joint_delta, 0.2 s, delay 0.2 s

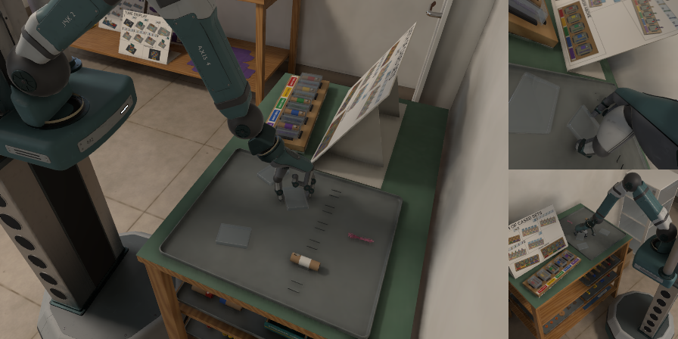R joints -10 42 115 -16 -22, 596 100 19, 11 -21 -97, 89 46 0, 32, tips 16 15 124, 15 80 125, 6 45 63. Torso joints 627. Base. Camera 712 -540 694, -24 69 -68, 95 33 0

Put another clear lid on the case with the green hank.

R499502500498500485t499505500i500495500m500499510 B500500500
